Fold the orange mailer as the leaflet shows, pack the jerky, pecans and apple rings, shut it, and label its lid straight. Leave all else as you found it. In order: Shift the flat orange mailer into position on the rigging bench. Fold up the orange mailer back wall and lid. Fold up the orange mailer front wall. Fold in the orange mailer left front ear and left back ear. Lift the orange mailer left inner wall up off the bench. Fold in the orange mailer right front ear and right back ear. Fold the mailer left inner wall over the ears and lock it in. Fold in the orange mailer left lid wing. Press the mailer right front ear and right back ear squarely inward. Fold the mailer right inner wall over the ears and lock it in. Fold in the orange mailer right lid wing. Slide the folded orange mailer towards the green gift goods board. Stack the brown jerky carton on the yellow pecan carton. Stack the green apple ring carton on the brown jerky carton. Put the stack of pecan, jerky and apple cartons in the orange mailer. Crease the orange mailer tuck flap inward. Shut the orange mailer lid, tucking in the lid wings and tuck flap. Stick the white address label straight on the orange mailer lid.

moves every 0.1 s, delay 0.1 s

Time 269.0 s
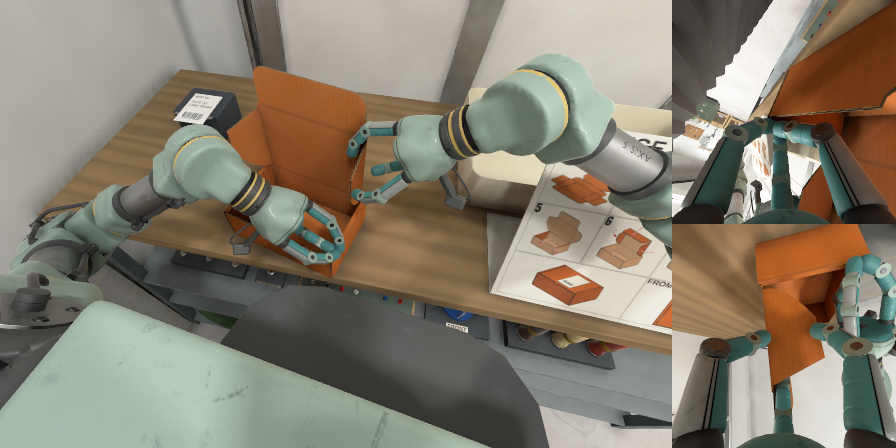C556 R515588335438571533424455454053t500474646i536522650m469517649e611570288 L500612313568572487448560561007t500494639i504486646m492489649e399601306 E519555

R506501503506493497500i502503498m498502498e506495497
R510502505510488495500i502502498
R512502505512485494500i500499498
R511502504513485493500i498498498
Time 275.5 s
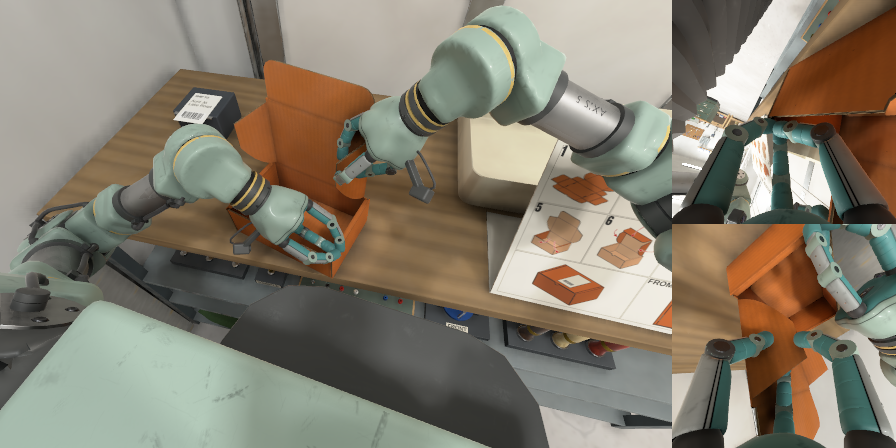C556 R507587337449582525415448496026t500478646i518511646m482510646e599561298 L500611313568572487448560561007t500494639i504486646m491489649e399601307 E519555

Rt500510496i487492493m513493494
Rt500497502i505503502m495503503
Rt500493504i507505504m492505504
Rt500492504i509505504m491506504
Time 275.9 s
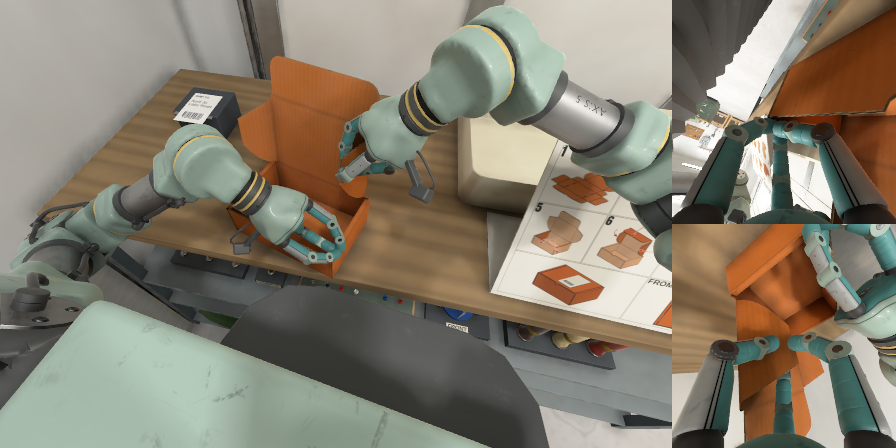C556 R507587337449582525415448495016t500483645i514508644m486508645e599561298 L500611313568572487448560561007t500494639i504486646m491489649e399601307 E519555

Rt500495502i505503502m496502501
R501499499501499499500t500497501i501500500m500501500
R505498498505494497500i499499499m501499499
R509496496509489496500i498499499
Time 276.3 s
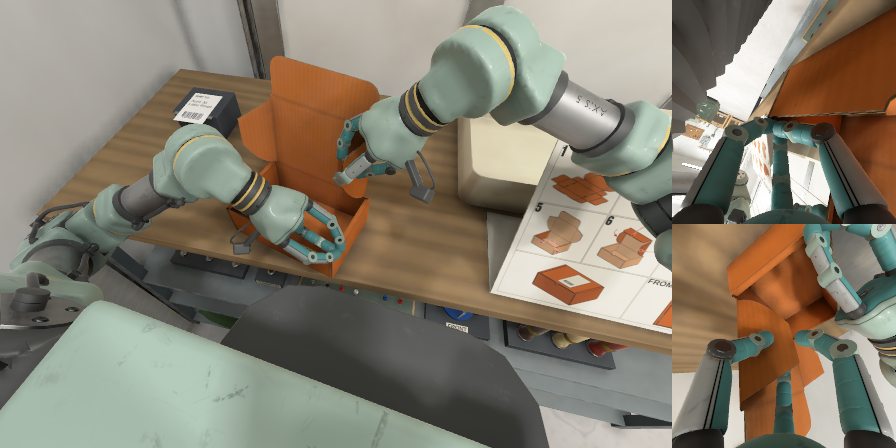C556 R508587336450582526414450492029t500477647i520511647m481511647e600561298 L500611313568572487448560561007t500494639i504486646m491489649e399601307 E519555

R511496495511485495500
R510496494511484494500t500501500
R507496495511484494500t500502499
R506497496511484494500t500502499
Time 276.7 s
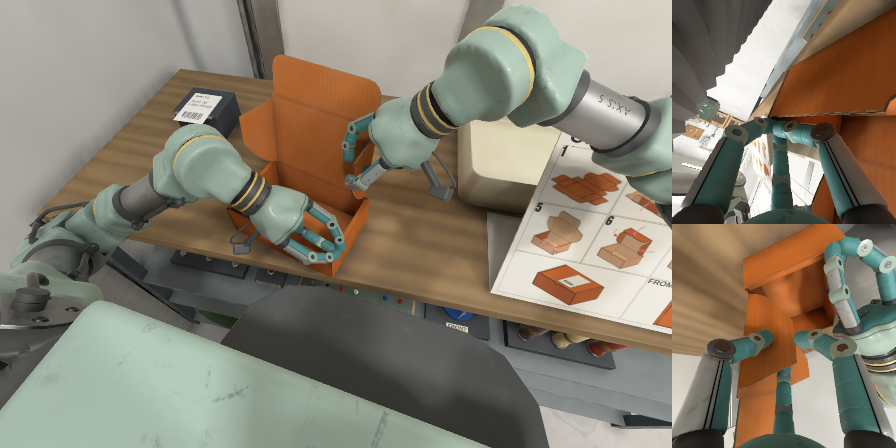C556 R511586335450582527414457472028t500477648i519511647m481510646e603559296 L500611313568572487448560561007t500494639i504486646m491489649e399601307 E519555

R506497496510483495500t500502499
R506497496510483495500i498499500
R507497496510483495500
R507497496510483494500
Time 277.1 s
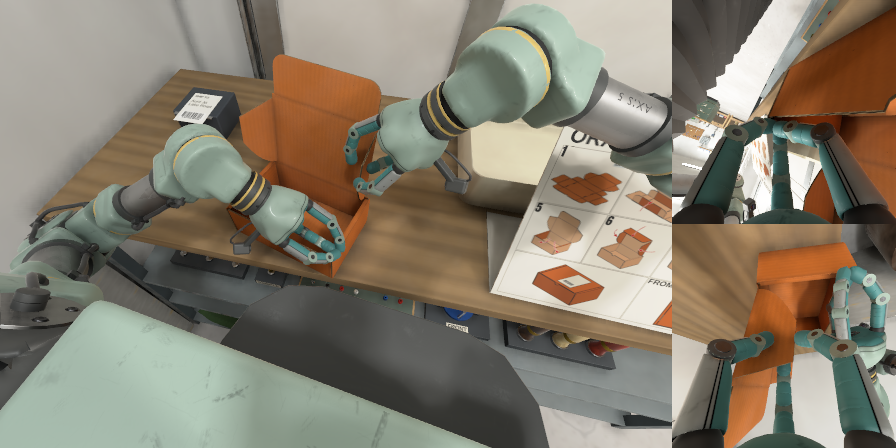C556 R513585334450582528420468449027t500478647i519511647m481510646e606556295 L500611313568572487448560561007t500494639i504486646m491489649e399601307 E519555

R508497497510483494500i497499499
R507497497510484495500t500501500
R507494495509487496500
R505490492507490496500
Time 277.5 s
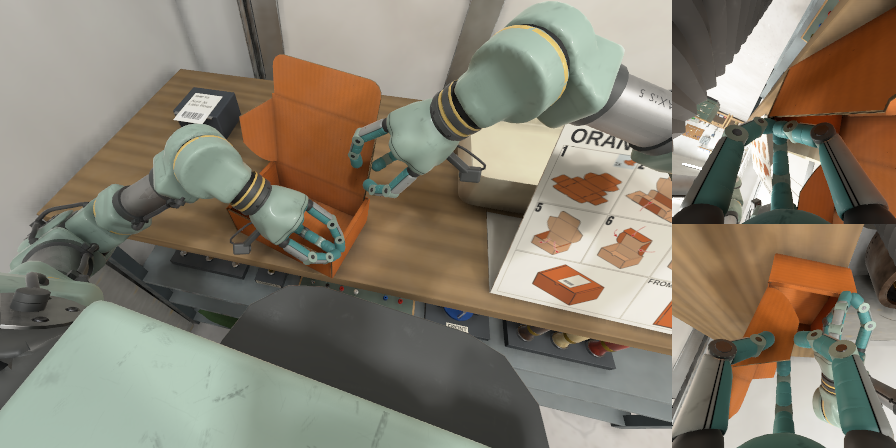C556 R516584332450582528433483428026t500479647i518511647m481510646e609553292 L500611313568572487448560561007t500494639i504486646m491489649e399601307 E519555

R502484488504493497500
R500480484502496499500i500499499
R500478483501498500500i501500500
R500479483501498500500
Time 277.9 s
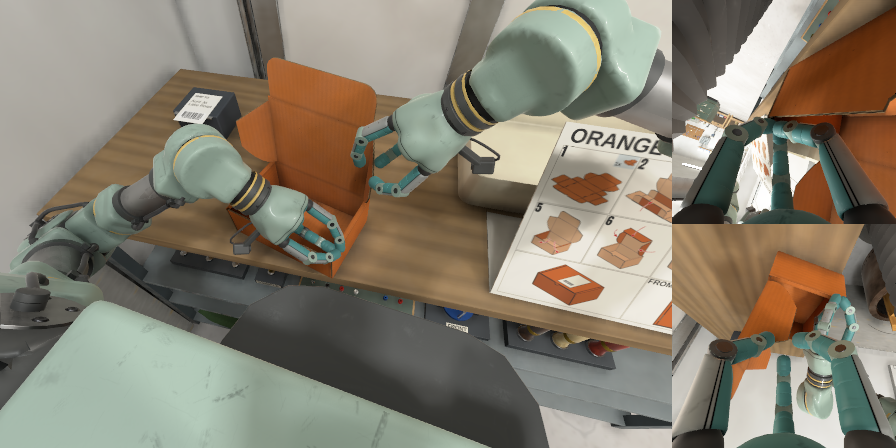C556 R516578328450582528437488423025t500479647i517510646m481510646e610549292 L500611313568572487448560561007t500494639i504486646m491489649e399601306 E519555

R500485489
R500493494
hold
hold
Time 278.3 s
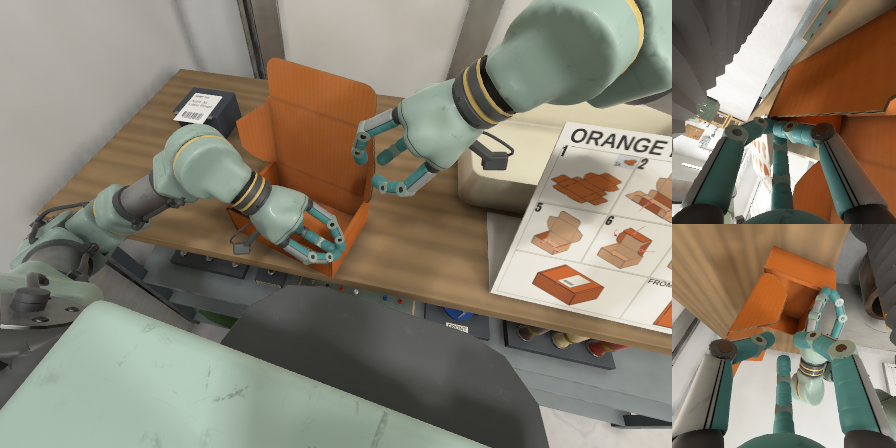C556 R516574324450582528439488422025t500479647i518510646m481510646e611545291 L500611313568572487448560561007t500494639i504486646m491489649e399601307 E519555

hold
E494498
E475491
E446481
E413469
E384459
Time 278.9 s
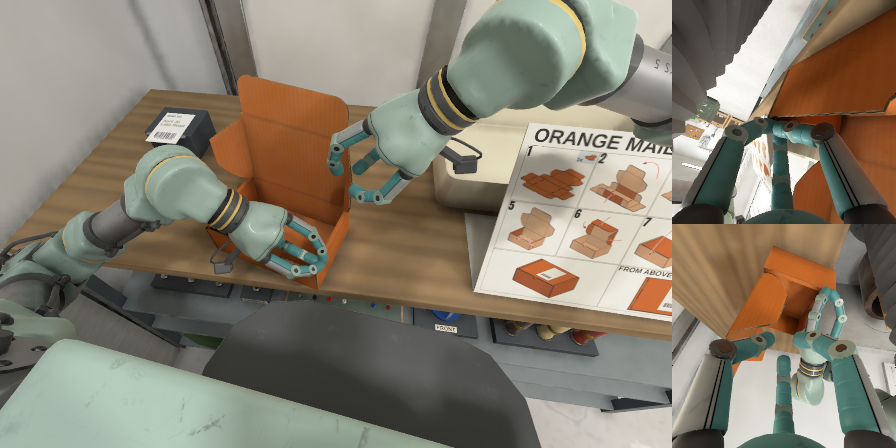C552 R499575324445582518454488412025t500479647i518510646m481510646e598547309 L485613310569572500438560551007t500494639i504486646m491489649e387602285 E508552

E361451
E348446
E344445
Lt500507505i496513496 E350447
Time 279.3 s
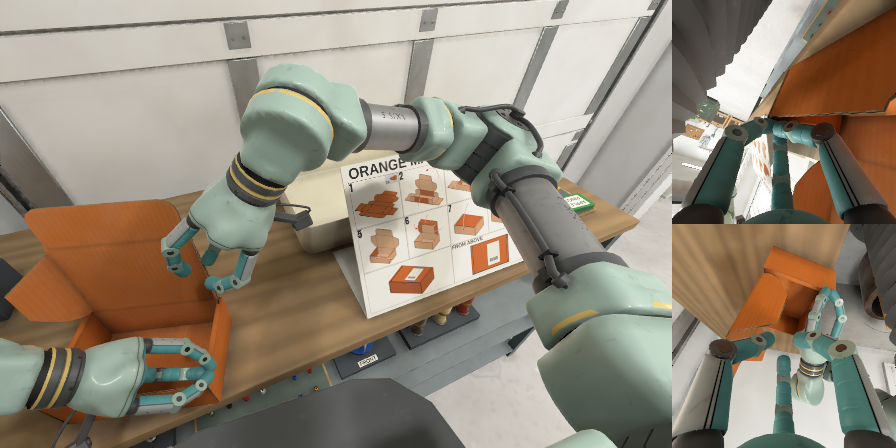C540 R445580302445582482514488402025t500479647i518510646m481510646e534551348 L442617282556572541420560505007t500494639i504486646m491489649e377607205 E473539

Lt500508504i496512496 E366452
Lt500507505i497513497 E391461
Lt500507505 E422472
Lt500507505
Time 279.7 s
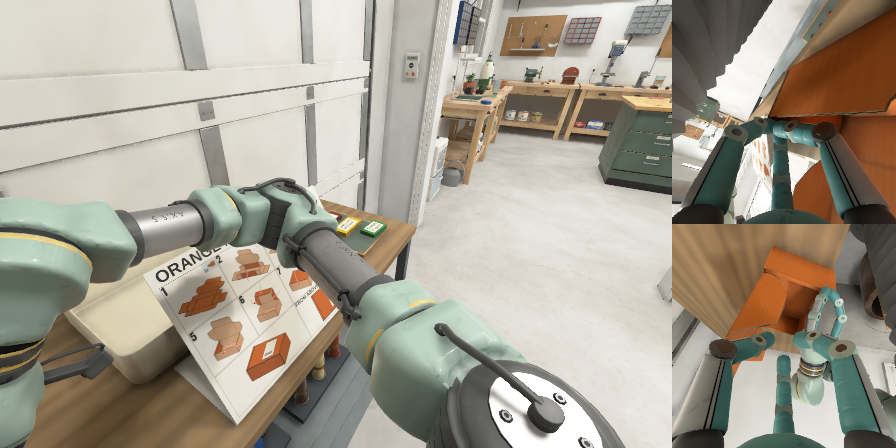C530 R417583266459582459558488419025t500479647i518510646m481510646e475555347 L424621247531572562427560467006t500495638i504486646m492489649e402611148 E445529

Lt500508505i497512497
hold
hold
hold
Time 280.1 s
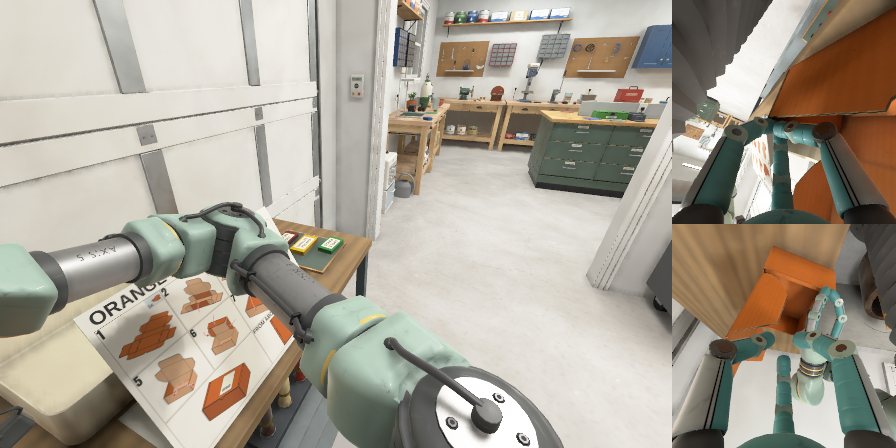C528 R414584256464582455566488426025t500479647i518510646m481510646e463556343 L422622238524572565431560460005t500495638i503486646m492490649e411612138 E439527

Lt500508505i498511498
hold
R501499500501501499500t500494500i506503500m495503500 L501507501
R505499498502503497500t500486500i513507500m488507500 L502502502498501500500t500507506i497512498
R509499496502505495500t500478500i519511500m482511500 L503496504498502500500i497512497
R511499495502507494500t500475500i522513500m478513500 L503492505499503501500t500506505
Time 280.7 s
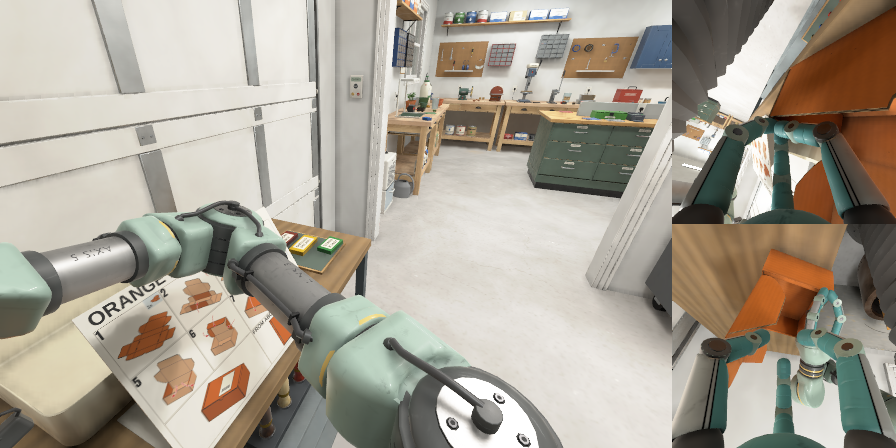C528 R415584256465583457564488424043t500470647i525514646m474514646e462555343 L422622238525573564430559460003t500496639i504488646m491491649e410611138 E439527

R512499495503507494500t500474500i524514500m476514500 L504488505t500504504i495511496m513510493
R513499494503507494500t500474500i524514500m476514500 L505485505500503501500t500501502i493510495m513509492
R514499494503506494500t500474500i524514500m476514500 L503482502t500499501i491509494m514509492
R513499495503507493500t500477499i521512499m479512499 L497481495500502500500t500497500i490510492m515509490
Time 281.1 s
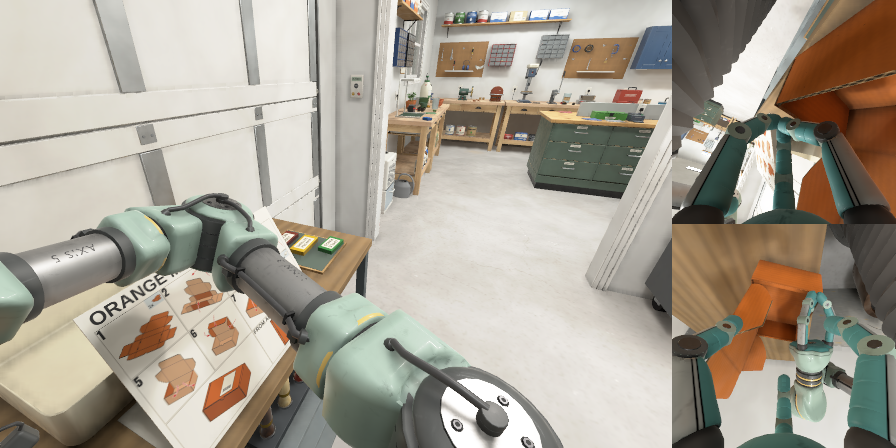C528 R419585254468587463556486418110t500436647i554531647m446531647e460551340 L424618240527573563429559462000t500500642i506492647m492495649e407610142 E439527

R513499495503507493500t500487499 L490481486t500496499i489511491m516510489
R512499494502507493500t500494499 L484480479500501500500i488512491m517510489
R512499494502506493500m499501500 L481480475t500495498i487512490m518511488
R510500493503504494500 L479479474t500496498
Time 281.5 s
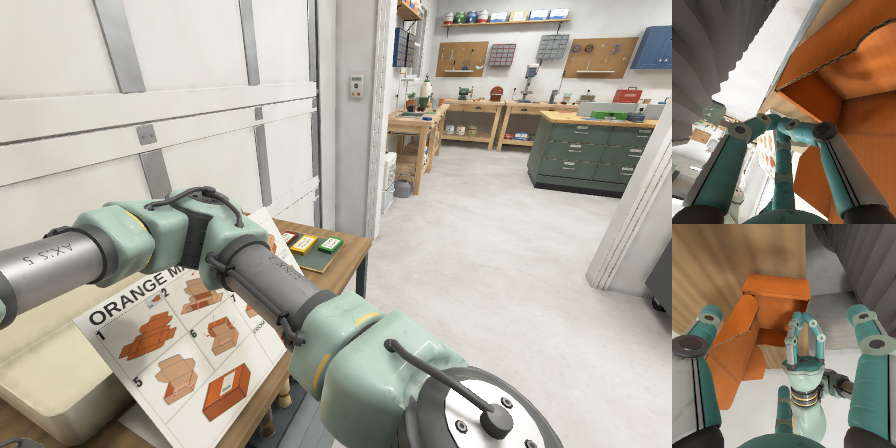C528 R424585252473591469547484413142t500418647i571541646m429541646e458547336 L419611234528573562428559463000t500499643i506492647m492495649e406605139 E439527

R507501492504502494500 L479480473t500503501i495507496m510506494
R503503490505500495500 L479481472498501500500t500504502i498505497m507505495
R498504489505497496500 L478484471496502501500t500504502m507504496
R494506487506494496500 L477486469492503501500
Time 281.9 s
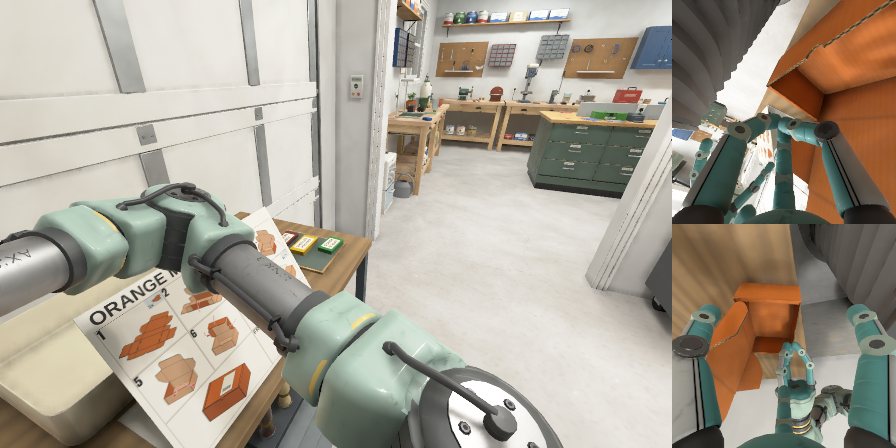C528 R425586248480595475545486412142t500418646i571541646m429541646e453543330 L410603222528575560428558462000t500501643i507492647m491495649e407593127 E439527

R490507485507491496500 L476488468490505502500
R487508484508489497500 L476489467488505502500
R485508483508488498500 L476489466488506502500t500503502i497504498m507503496
R485509483508488498500 L476490465488506502500t500503501
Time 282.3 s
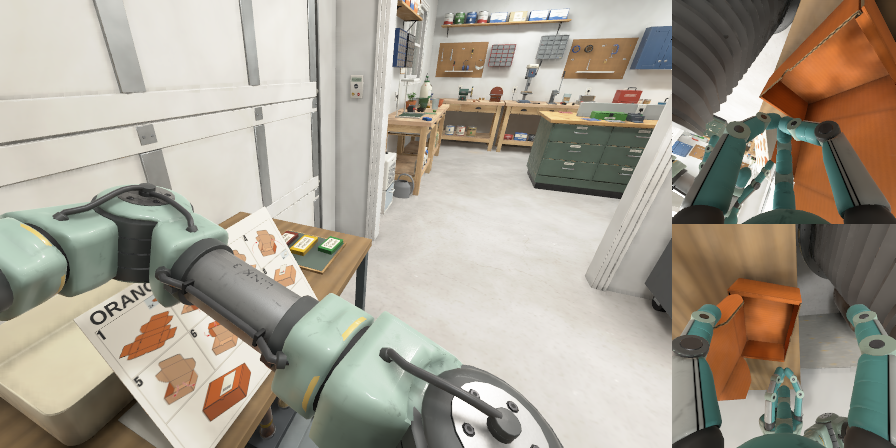C528 R421589243487597482554492416142t500418646i571541646m429541646e449541322 L402600211530582549425552460000t500501643i507492647m491495649e407584124 E439527

R486509483507488498500 L476490466488506502500
R486510483507489498500 L476490466487505503500t500503501
R485511484506490498500 L477490467487505503500t500503502
R485513485505491498500 L480491467488506503500m506502497
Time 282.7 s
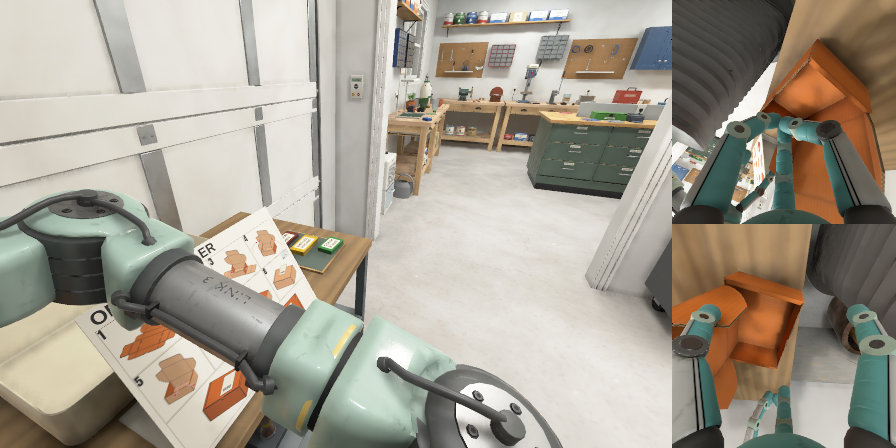C528 R415594236492599490567498425142t500417646i571541646m429541646e443538308 L391596196531590531420542458000t500502642i507493647m492496648e405572122 E439527

R485514487504493498500 L484492467488506504500
R486514488503494498500t500501501 L492494468489505506500
R486515488503495499500 L501497470490504508500i497503498
R486515488503495499500 L511500471491504510500t500503502
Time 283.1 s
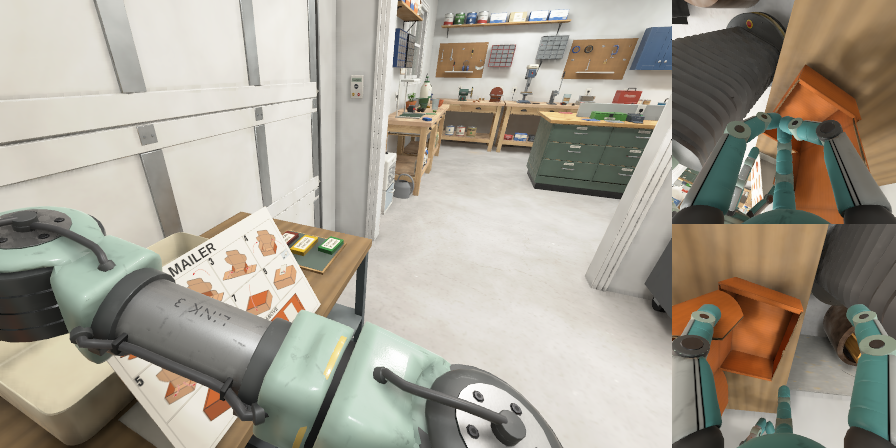C528 R410599232496600494572499431142t500417646i571541646m429541646e440539301 L387595184528594518416533458000t500502642i507493647m492496648e406567121 E439527

R486516489503496499500 L518502472492504512500t500503501m506501497
R486516489502496498500t500501500 L525504472493505513500
R486516489502496498500 L529506473493504514500t500503501
R486516489502495499500 L532506474493504514500t500503502
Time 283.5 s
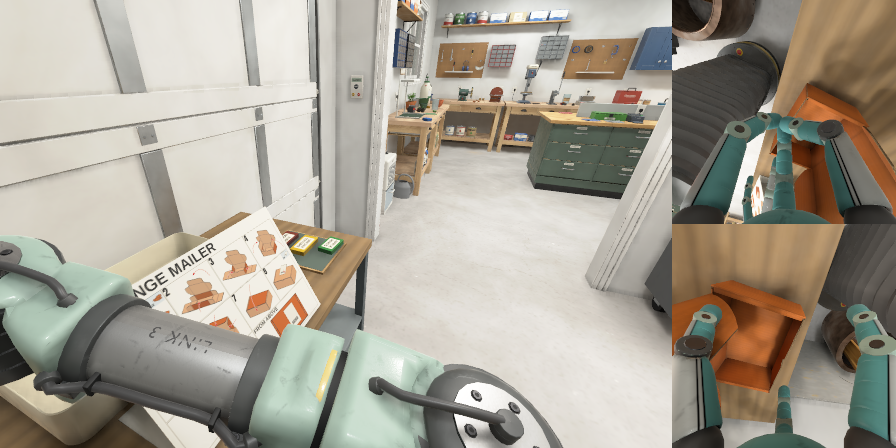C528 R403606227499600498576500435142t500419647i571541646m429541646e437543291 L394597172511599506409513461000t500503642i507493647m492496648e417561110 E439527

R487514491502496499500 L529505477494503513500
R492508494 L519503486t500508503i498502500m502499499
R498503498501499500500 L509500494499501503500t500507503m502499500
L502499500t500506503i498502500
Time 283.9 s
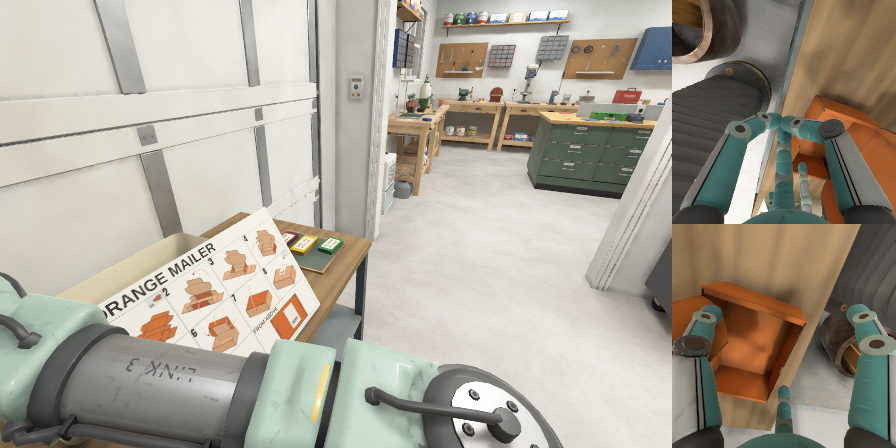C528 R399610225500600500578500438142t500419647i571541646m429541646e436545286 L401598166500600500407500463001t500507644i507494647m492495648e426558104 E439527

R501499501 Lt500503501
Lt500501501i498501500
Rt500499499 Lt500500501
Lt500496497i489506493m512505493
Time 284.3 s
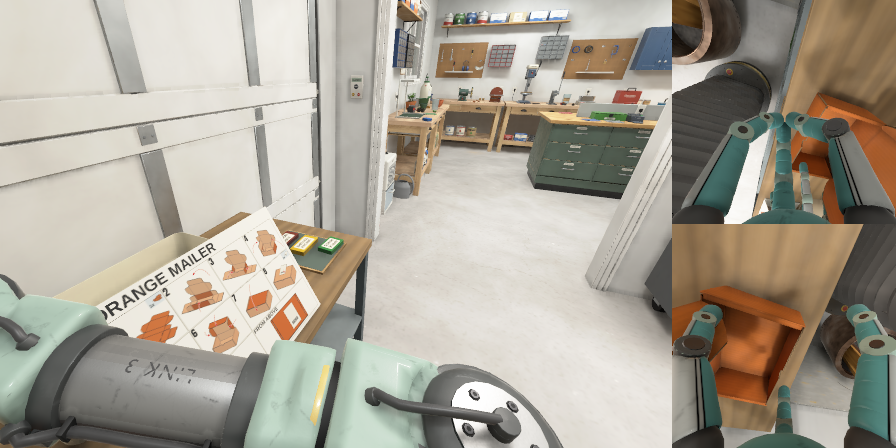C528 R399610225499600500579501438142t500419647i571541646m429541646e436545285 L401599166500600500407500463003t500511646i507495648m492495649e427557103 E439527

Lt500484490i475514480m526513480
Lt500475482i466519466m535518465
R502498501 Lt500480486i469516471m531515471
Lt500487491i476512480m524511480
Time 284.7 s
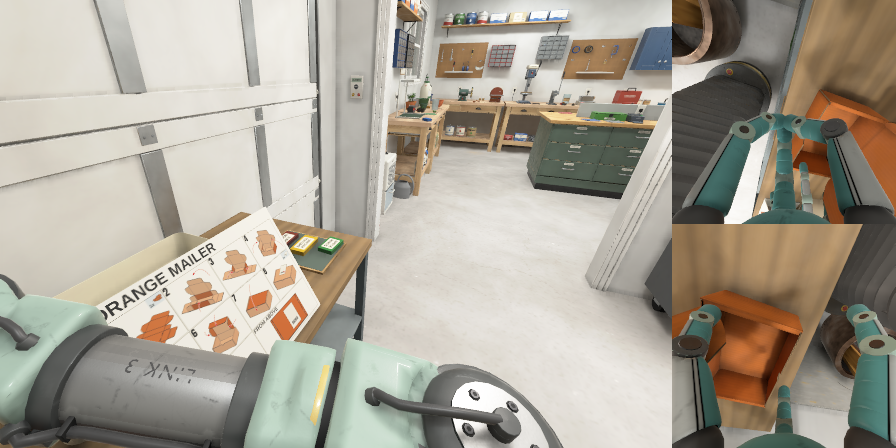C528 R399610225499600500579501438142t500418646i571541646m429541646e436545285 L401598166500600500407500463000t500506643i505498646m495498646e427557103 E439527

Rt500500501 Lt500494496i484508488m516507488
Lt500500499i492504495m508503495
Lt500505502i499500499m502500500
Lm502500499
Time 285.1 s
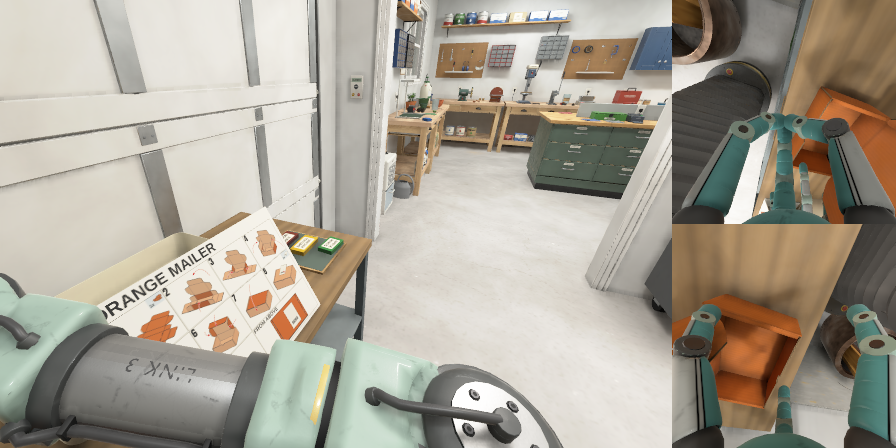C528 R399610225499600500579501438142t500418647i571541646m429541646e436545285 L401598166500600500407500463000t500509643i505497646m494498646e427557103 E439527

Lm502500499
Lt500492496i488507491m512506491
R502499500 Lt500481488i476513478m524513478
Lt500475483i469517468m531516467
Lt500481488i475514476m525513476
Lt500488493i482510485m518509485
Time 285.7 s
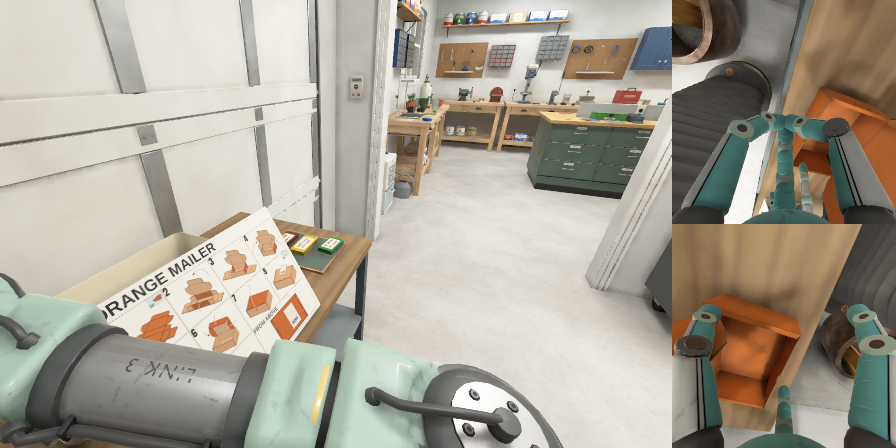C528 R400610225499600500579501438142t500418647i571541646m429541646e436545285 L401598166500600500407500463000t500508643i505498644m494499644e427557103 E439527

Lt500494496i489506492m511505492
Lt500501500i497502499m504501499
Lt500504501i502499501m499499501
Lm500499501
Lt500502501i501500500
Rt500501499 Lt500491496i489507491m512506491
Lt500480488i476514478m524513478
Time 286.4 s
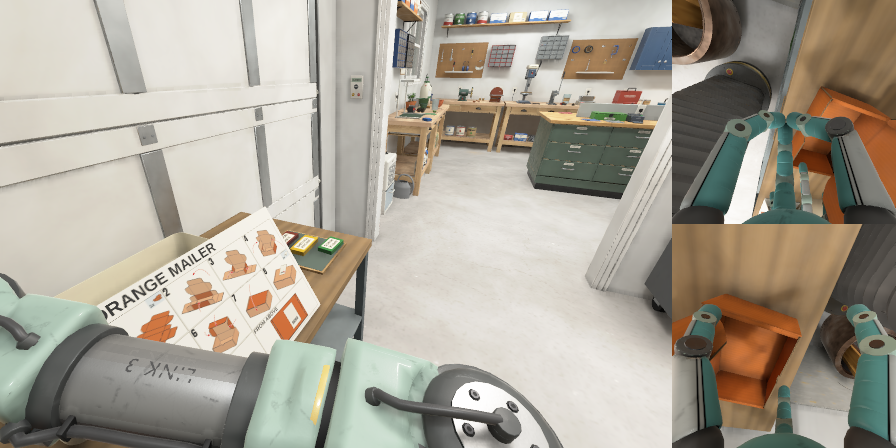C528 R400610225499600500579501438142t500418647i571541646m429541646e436545285 L401598166500600500407500463002t500512644i507498645m493498645e427557103 E439527

Lt500475483i471516470m529516469
Rt500499500 Lt500481488i477513478m523513478
Lt500488493i484509487m517509487
Lt500494497i491505494m510506494
Lt500501500i498501500m502502500
Lt500504501i502499502m498499502
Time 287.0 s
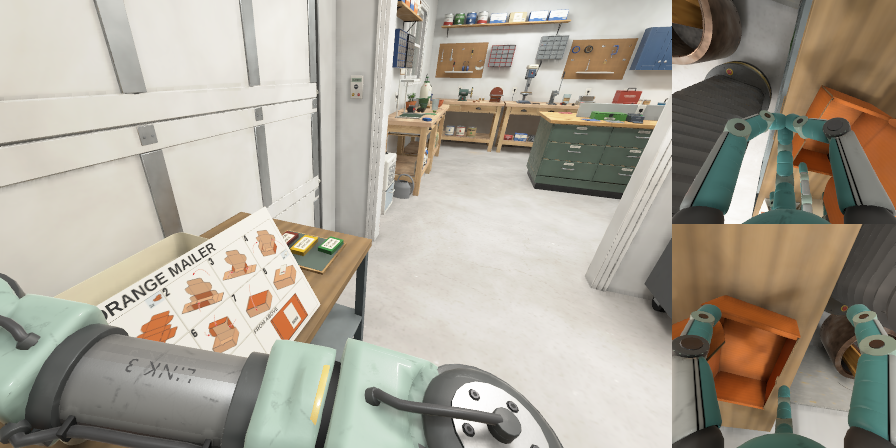C528 R400610225499600500579501438142t500418646i571541646m429541646e436545285 L401598166500600500407500463000t500509643i506499643m495499644e427557103 E439527

Lt500503501
hold
Lt500491496i488506492m512507492
Lt500480488i475513479m525514478
Lt500477485i472515473m529516472
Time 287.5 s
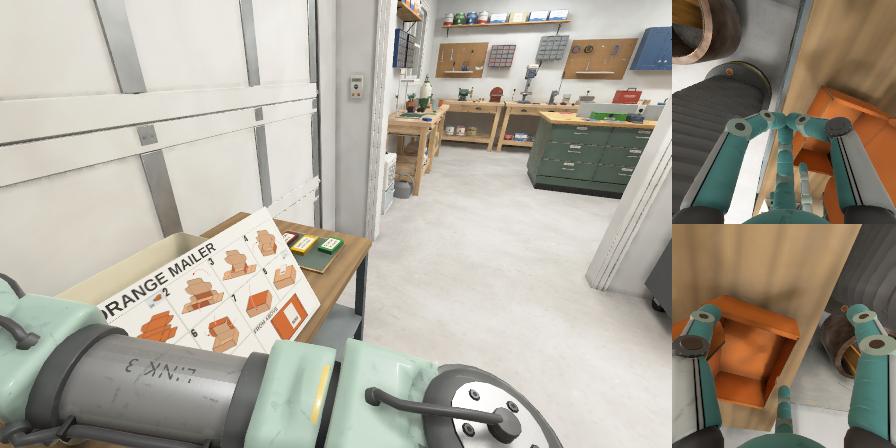C528 R400610225499600500579501438142t500418646i571541646m429541646e436545285 L401598166500600500407500463000t500510643i506499643m494499644e427557103 E439527

Lt500484490i479511482m522512481
Lt500491495i486507490m514508489
Lt500497499i494503497m506504496
Lt500504502i502499502m498499502
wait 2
Lt500492496i490505493m510506493
Lt500480488i477513480m524513479
Lt500475484i471516472m529516471
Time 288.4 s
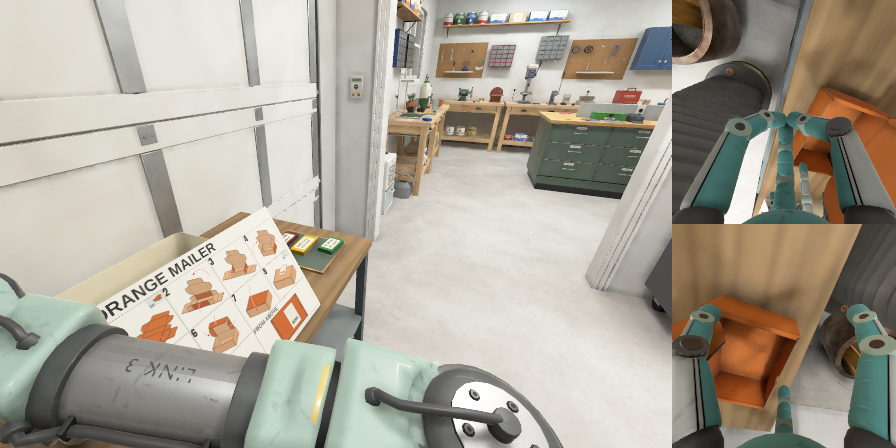C528 R400610225499600500579501438142t500418646i571541646m429541646e436545285 L401598166500600500407500463000t500511644i506500643m494500644e427557103 E439527

Lt500483489i478512481m522512480
Lt500490494i486508490m515508489
Lt500496498i493504496m507504496
Lt500503501i502499501m499500501
Lt500503501i502499502m498499501
hold
Lt500498499i497501499m503502498
Lt500486493i482510487m518510487
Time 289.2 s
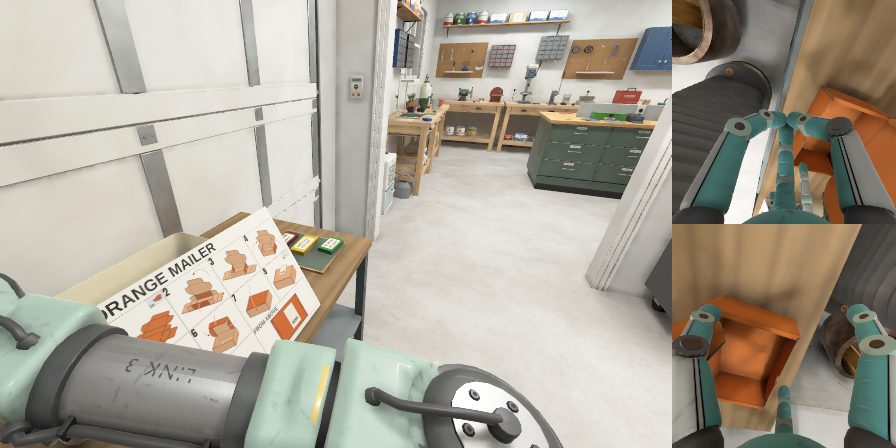C528 R400610225499600500579501438142t500418646i571541646m429541646e436545285 L401598166500600500407500463003t500513644i508499645m493499645e427557103 E439527

Lt500476485i472515473m529516473
Lt500479486i474514476m526514476
Lt500486491i482510485m518510485
Lt500493495i489506492m511506492
Lt500499499i497502498m503502498
Lt500503501i502499501m498499501
Li502499501
Li501499501m499500501
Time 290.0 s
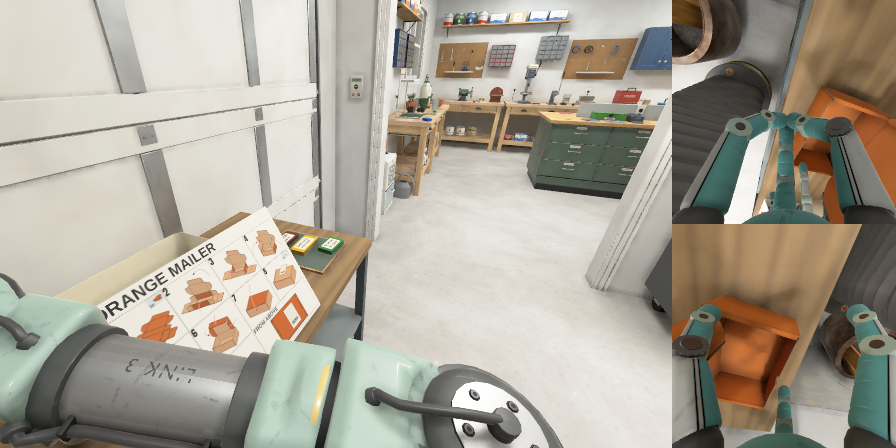C528 R400610225499600500579501438142t500418646i571541646m429541646e436545285 L401598166500600500407500463002t500512644i508500644m493499644e427557103 E439527

Lt500493497i491504495m509505495
Lt500482490i477512482m523512482
Lt500475484i470516471m530516471
Lt500482489i477512480m523513480
Lt500489493i485508488m515509488
Lt500495497i492504495m508505495
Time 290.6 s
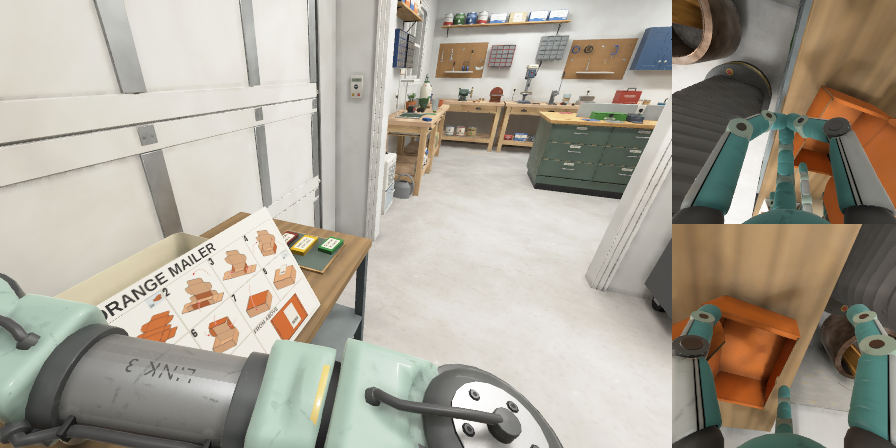C528 R400610225499600500579501438142t500418646i571541646m429541646e436545285 L401598166500600500407500463000t500511643i506501643m495501643e427557103 E439527

Lt500502500i501500500m500500501
Lt500503501i502499501m498499501
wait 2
Lt500488494i485507490m515508489
Lt500477486i472514477m528515476
Lt500475483i469516471m531516470
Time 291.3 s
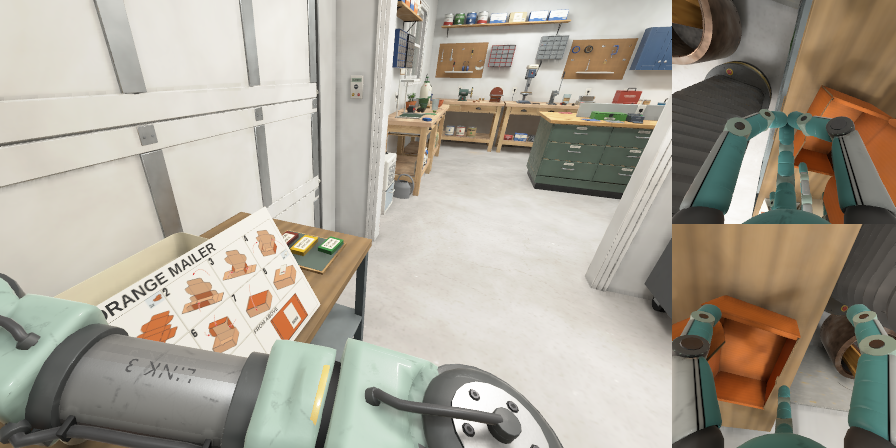C528 R400610225499600500579501438142t500418646i571541646m429541646e436545285 L401598166500600500407500463000t500511643i506501643m495501643e427557103 E439527

Lt500482488i476512480m524513479
Lt500488493i484508488m517509487
Lt500494497i491504495m509505494
Lt500501500i499500500m501501500
Lt500503501i502499501m499499501
Lm499499501
hold
Lt500488494i486507490m514508489
Lt500477486i473514477m527515476
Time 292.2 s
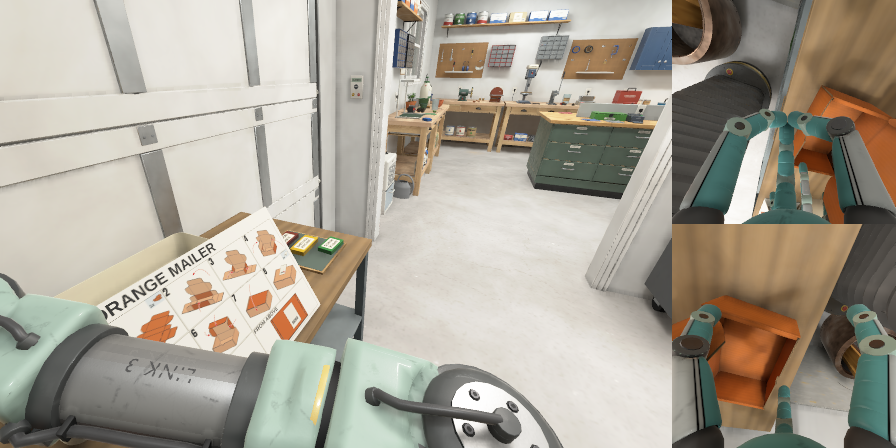C528 R400610225499600500579501438142t500418646i571541646m429541646e436545285 L401598166500600500407500463001t500512644i507501643m494501644e427557103 E439527

Lt500474483i470516471m530516470
Lt500482488i477512480m523513479
Lt500488493i484508488m516509487
Lt500494497i492504495m508505494
Lt500501500i500500501m500501500
Lt500503501i502499502m498499501
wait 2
Lt500490495i488506492m513507492
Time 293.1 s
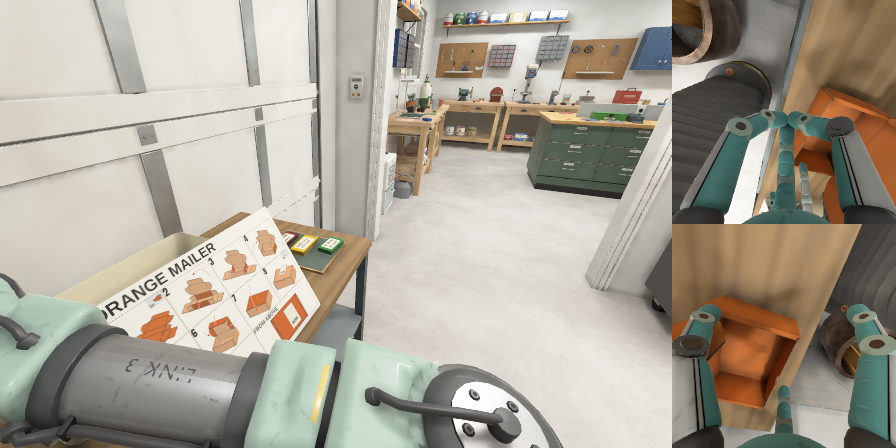C528 R400610225499600500579501438142t500418646i571541646m429541646e436545285 L401598166500600500407500463003t500514645i508500644m492500644e427557103 E439527

Lt500479488i474513479m526513479
Lt500476485i471515473m530515473
Lt500483490i478511482m522512482
Lt500490494i485507489m515508489
Lt500496498i493503496m507504496
Lt500503501i501499501m499499501
Li501499501m499499501
hold
Lt500496498i495502497m505502497
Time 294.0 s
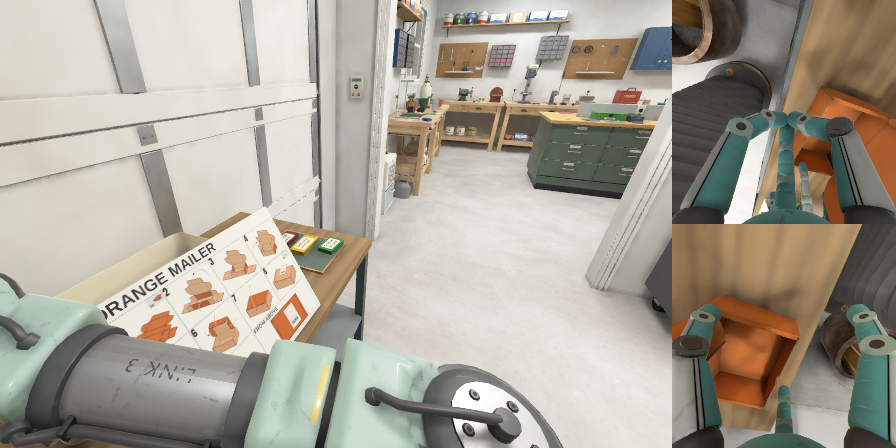C528 R400610225499600500579501438142t500418646i571541646m429541646e436545285 L401598166500600500407500463000t500511644i506501643m495501643e427557103 E439527

Lt500484491i482509485m518510485
Lt500475484i472515472m528516472
Lt500480487i476513477m524514477
Lt500487492i484509487m517510486
Lt500493496i491505494m509506493
Lt500500499i498501500m502501500
Lt500503501i502498502m498499502
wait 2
Lt500492497i491504494m509505494
Lt500481490i477512482m522512482
Lt500475483i470516471m530516470
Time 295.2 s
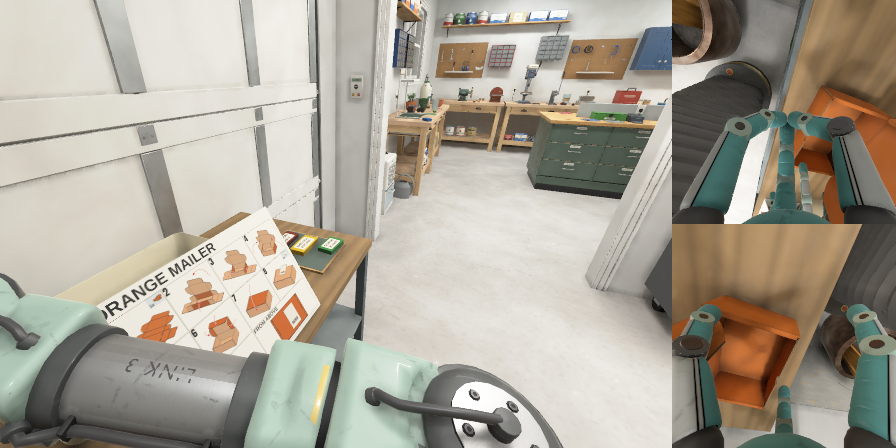C528 R400610225499600500579501438142t500418646i571541646m429541646e436545285 L401598166500600500407500463001t500513644i507500644m494501644e427557103 E439527

Lt500482489i478512481m523512480
Lt500489493i485508489m516508488
Lt500495497i493504495m508504495
Lt500501501i501499501m500499501
Lt500503501i502499501m498499501
Li501499501
Lt500499499i499500499m501500499
Lt500487493i484508489m517508488
Lt500476486i473514476m527515475
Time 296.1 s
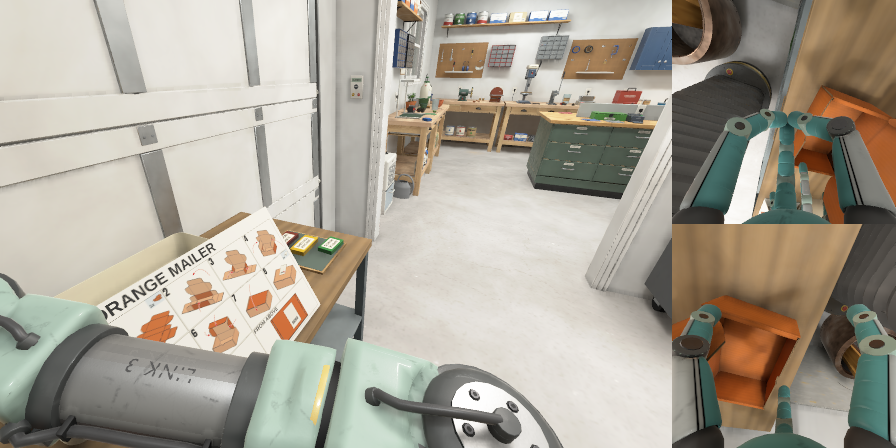C528 R400610225499600500579501438142t500418646i571541646m429541646e436545285 L401598166500600500407500463002t500513644i507500643m493500644e427557103 E439527

Lm526514476
Lt500485491i481510485m519510484
Lt500492495i489506492m512507492
Lt500498499i496502498m504502498
Lt500503501i502499502m498499502
Lm498499501
R503498502t500508500i493496500m506496500 L501499503500503500500t500505501i505498502m496498502
R508498505t500513500i489494500m511494500 L498500509500510500500t500522506i525486509m475486509
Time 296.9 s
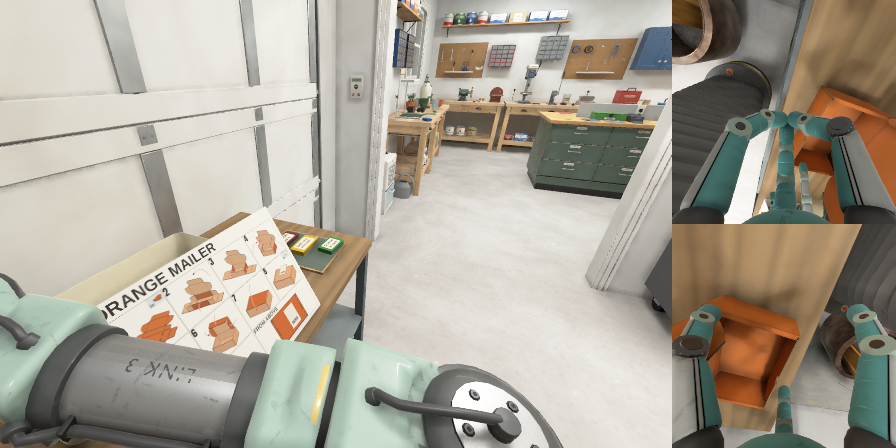C528 R400610225499600500579501438142t500418646i571541646m429541646e436545285 L401599166500600500407500463003t500514645i508500644m493500645e427557103 E439527

R512497507t500512500i489494500m510494500 L496502514500516500500t500550506i552468507m447469507
R514497508t500509500i490494500m510494500 L495503518500520500500t500562500i559463499m440464499
R518496506t500506500i490494500m510494500 L495503518500521500500t500544495m457473493
R528494500t500505500i489494500m510494500 L495502518500521500500t500521495i520487493m480486493
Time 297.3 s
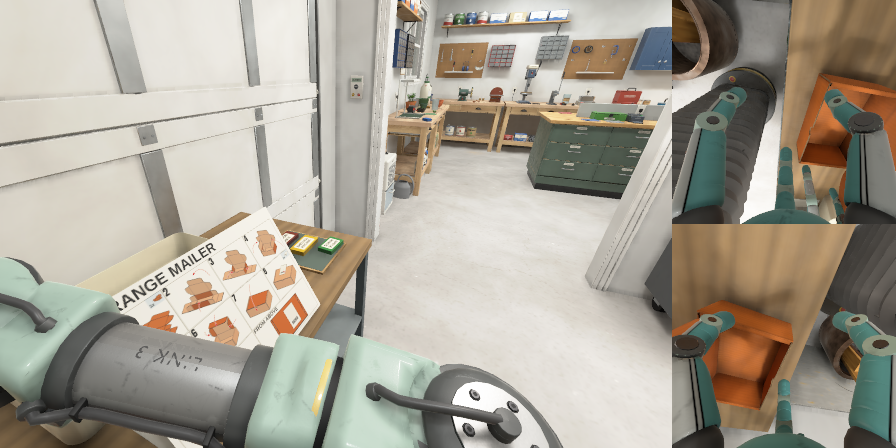C528 R404609227499600500579501438113t500434647i555532647m445532647e437544290 L399600172500600500401500487134t500576649i566465650m434465650e420561108 E439527

R537492497t500505500i496498500m509495500 L495502518500521501500
R541491497500501500500t500506500i496497500m504498500 L495503518500521501500i501498499m499498499
R539491504500502500500t500508500i497498500m503498500 L495503518500520500500i499499500
R536492517500505500500t500499500i495497500m504498500 L495502518500520500500t500499500m501500500
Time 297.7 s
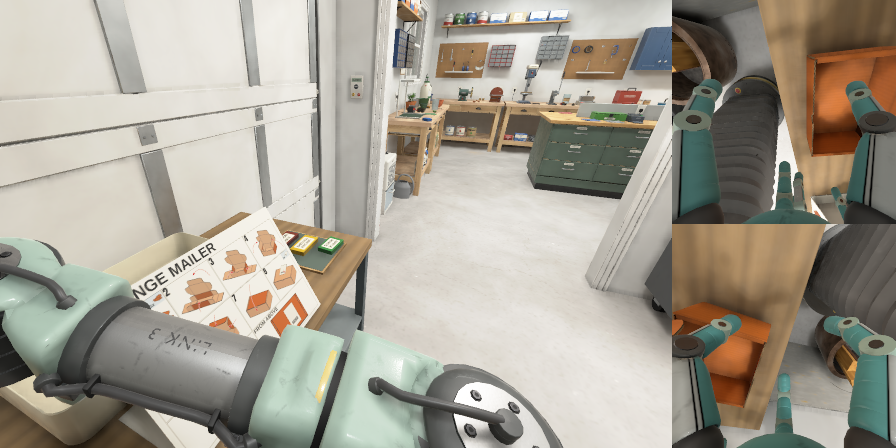C528 R418606227499600500578501437097t500442647i549528647m452528647e438542294 L396601178500600500401500514142t500582647i571460647m429460647e413564114 E439527

R532492529500507499500t500509500i483490498m517490498 L495503518500519500500i499500500
R529492541500509499500t500503500i499500500m500500499 L495503518500518501500
R527492547500510499500t500504500m496502500 L495504518500515500500i499500500m501500500
R527492550500511500500 L495504517500513500500
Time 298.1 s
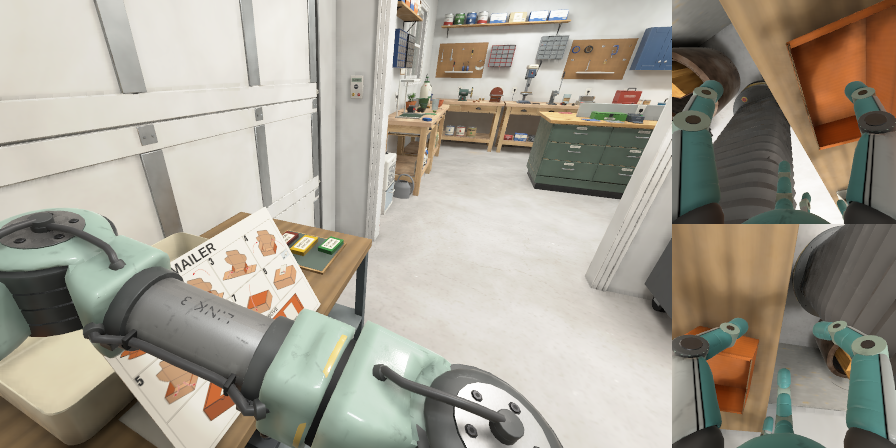C528 R427604238499600500572501431083t500446647i541524646m459524646e441541304 L394603184500600500406500534142t500581647i570460647m429460647e408565118 E439527

R527492550500511500500 L494504516500510500500
R527492550500511499500 L494504516500508501500
R526492549500510499500 L494505515500506501500
R526492549500510499500 L494506515
